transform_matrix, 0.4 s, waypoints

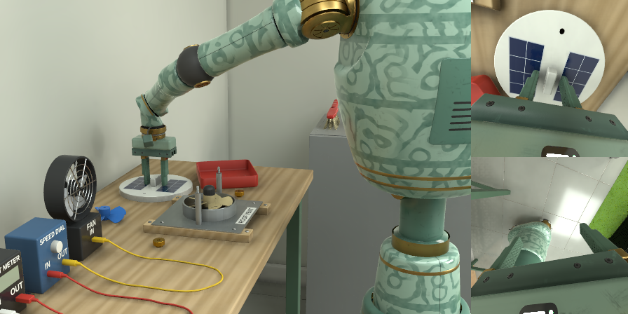R 372 -294 -9, 0 0 -100, 0 -100 0, 110. L 467 535 29, 0 0 -100, 51 86 0, 40. Base. Camera -1179 735 545, 93 -24 -27, -25 -97 -1
right matrix: 1.000 0.000 0.000 0.372 0.000 -1.000 0.001 -0.294 0.000 -0.001 -1.000 -0.009; gripper: 0.110
left matrix: -0.862 0.507 0.003 0.467 0.507 0.862 -0.002 0.535 -0.004 0.000 -1.000 0.029; gripper: 0.040
base: 0.000 0.000 0.000

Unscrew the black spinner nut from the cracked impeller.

left matrix: -0.863 0.504 0.005 0.467 0.504 0.863 0.001 0.535 -0.004 0.003 -1.000 0.041
